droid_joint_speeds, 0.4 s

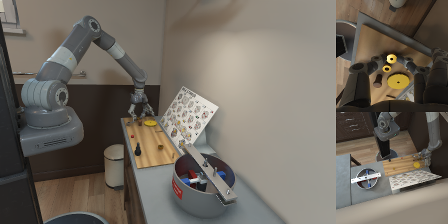R joints -48 45 -31 97 16 55 -17, 582 241 31, 0 0 -100, 100 9 0, 24, tips 0 -26 176, 30 107 170, 0 22 178, -30 107 170. Torso joints 778. Camera 24 -788 525, 58 73 -36, 80 -59 9

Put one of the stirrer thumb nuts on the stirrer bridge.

[-0.04, -0.21, -0.14, 0.09, -0.13, 0.16, -0.09, 0.94, 0.000, 0.000, 0.000, 0.000, -0.013, 0.008, 0.000, 0.000, 0.000, 0.000, -0.013, 0.008, 0.002]
